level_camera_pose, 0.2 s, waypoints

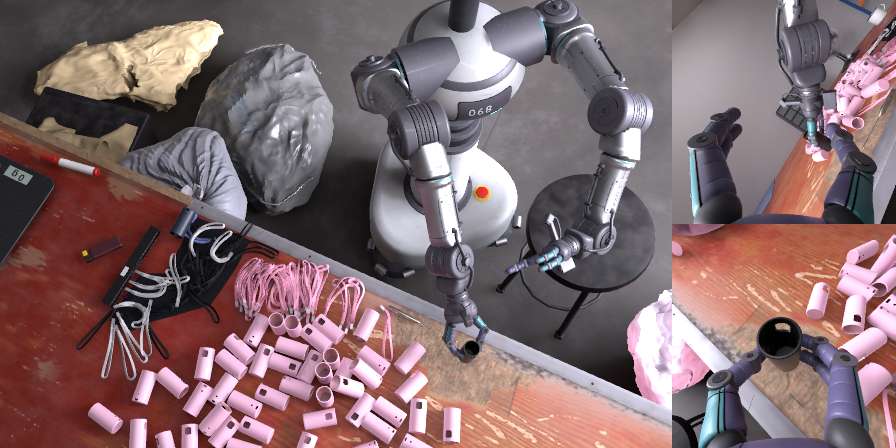R 166 1267 285, 21 63 -75, -96 -2 -28, 23, tips 0 -18 96, 8 16 97, -8 17 96. L 265 1202 412, -82 -34 -47, -46 87 18, 70, tips 0 41 96, 8 -40 97, -8 -40 97. Camera 2070, -5 92 38, 100 5 0
R541817321521563425404498472023t500500500i500500500m500500500 L566800353418466453454587518070t500500500i500500500m500500500

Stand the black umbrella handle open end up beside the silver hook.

R541819321520562424404499473009t500513496i500490497m500491497 Lt500501500i500499500
